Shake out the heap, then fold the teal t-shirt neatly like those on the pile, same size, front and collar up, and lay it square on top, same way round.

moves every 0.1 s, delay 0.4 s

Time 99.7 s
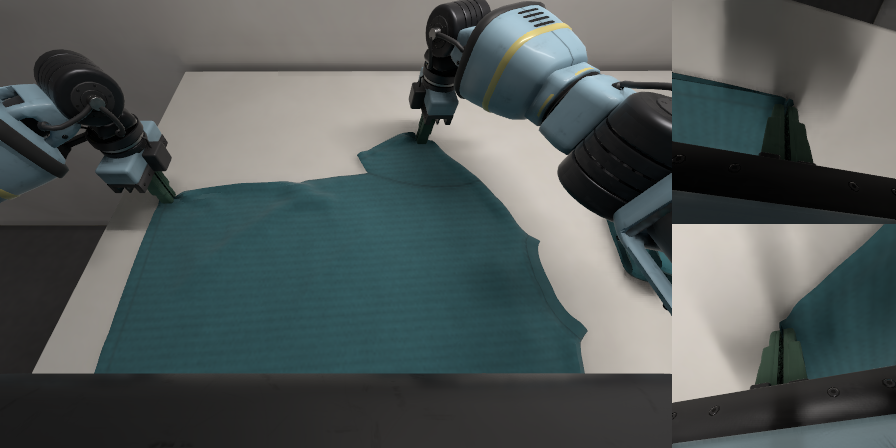C557 R543607371500600500502500400002e570551299 L420607330500600500499500600003e374559267 E500557

R500503501
L499503500
R500504501
hold
hold
hold
L500504500
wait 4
L499503500
hold
R500503500
hold
hold
R500498502 L499498501
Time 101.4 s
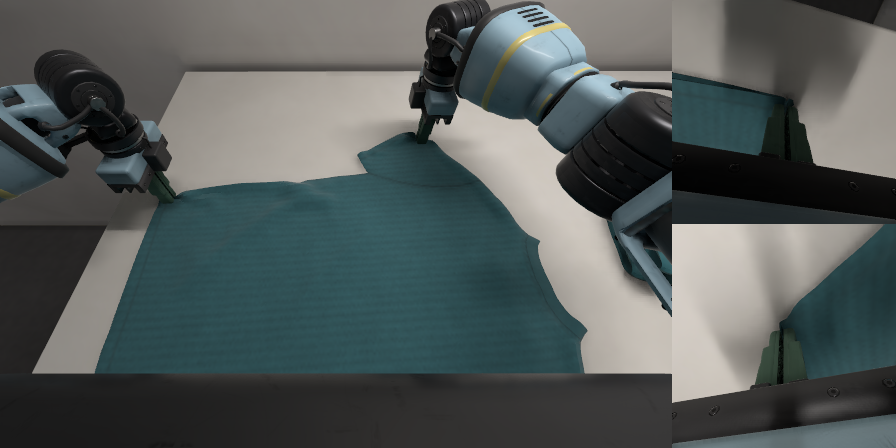C557 R543607371499600500502500400002e570551299 L420607330500600500499500600003e374559268 E500557

R500493503 L499493502
R500489503 L500488503
R500488503501500500500 L500487504
R500491508505500500500 L499491510503500500500
R500496513508500500500 L499497517505500500500
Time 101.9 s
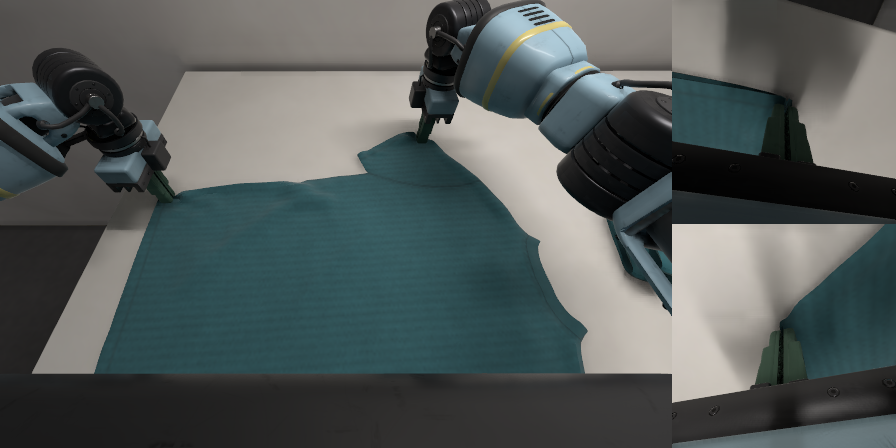C557 R543606371500600500502500400002e570550299 L420606330500600500499500600003e374559267 E500557

R500499515510500500500 L499500520506500500500
R501500516511500499500 L499500521506500500500
R501499516511500500500 L499499520506500500500
R500499516511500500500 L499498520507500500500
R500499516511500500500 L499499520507500500500
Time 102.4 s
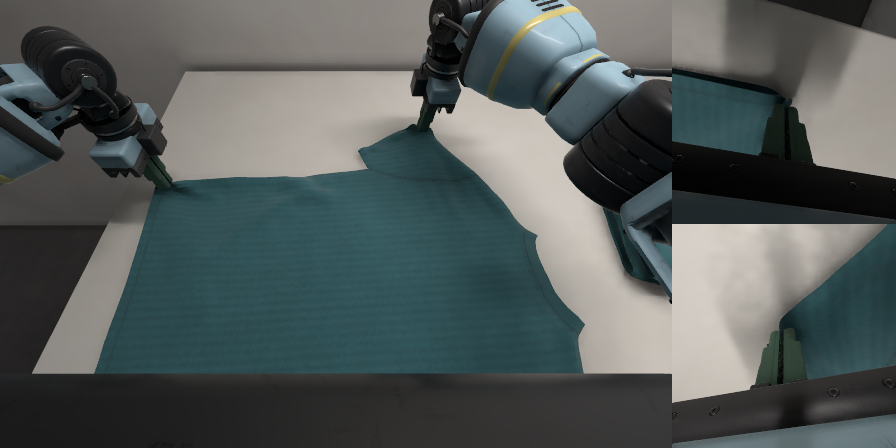C557 R543602376499600508502508400002e570548299 L420602335500600504499496600003e375557269 E500557

R500499516511500500500 L499500521506500500500
R500499516511500500500 L499500521506500501500
R500499515511500500500 L499499520506499501500
R500499515511500500500 L499499520506500500500
R501499516511500500500 L499499520506500500500
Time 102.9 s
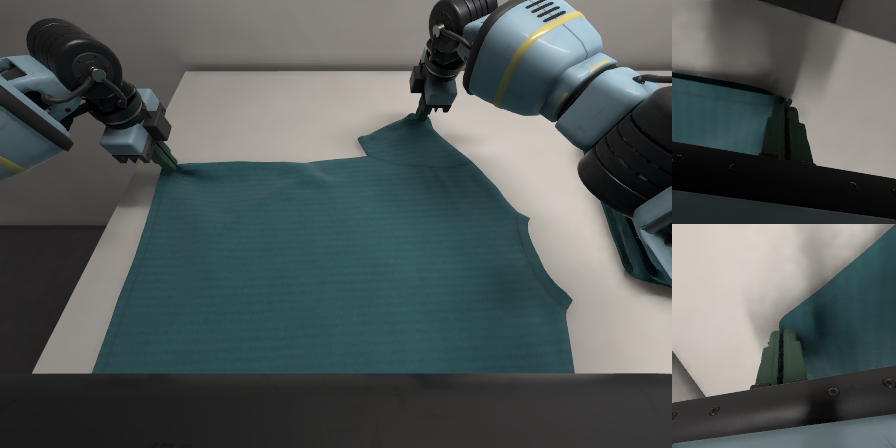C557 R543601384500596528501528404002e575549298 L419602346500599516499484599003e378557272 E500557

R500499516511500500500 L499499520507500500500
R500499516511500500500 L499500520507500500500
R500499515511500500500 L499500520506500500500
R500499515510500500500 L498499520506500500500
R500499516510499500500 L499499520506500500500
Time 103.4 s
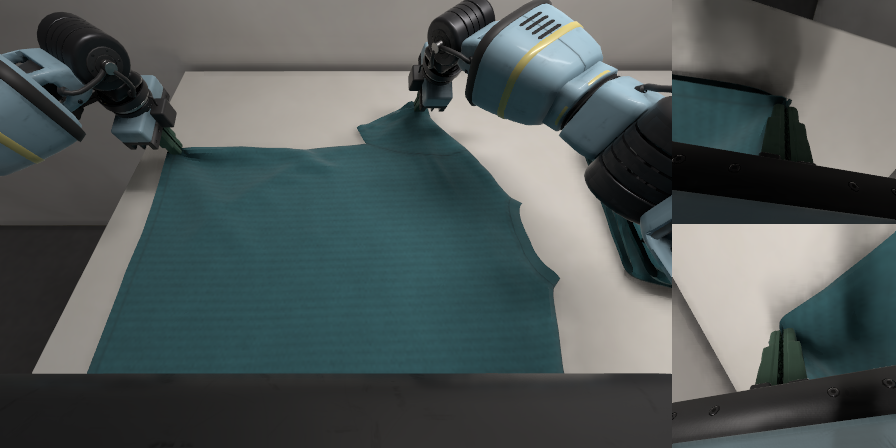C557 R543601392500589545501545411002e577551298 L418601356500597525498475597003e381557275 E500557

R500499515510499500500 L499499519506500500500
R500499509507500500500 L499500512
hold
hold
hold
